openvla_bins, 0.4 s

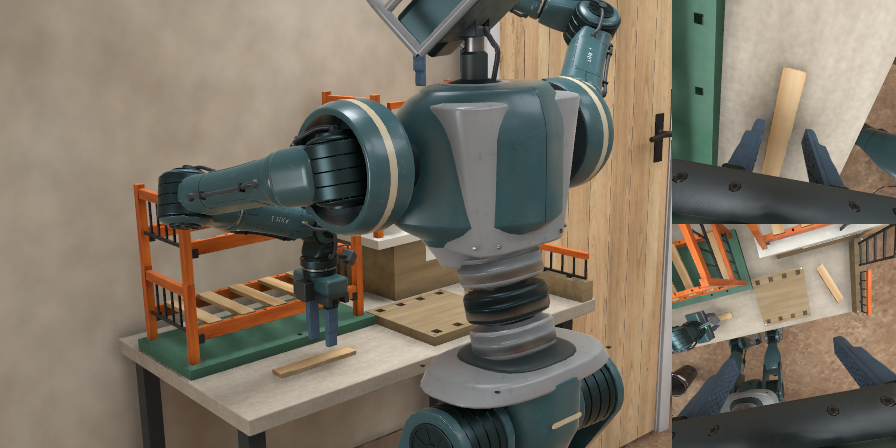R 209 -285 1713, 4 97 22, 79 -16 58, 110. L -25 206 1629, 4 97 23, 60 16 -79, 44. Base. Camera 1406, -4 -97 -23

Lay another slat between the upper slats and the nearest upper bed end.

128 128 128 128 128 128 255 128 130 128 128 126 127 101 128 128 128
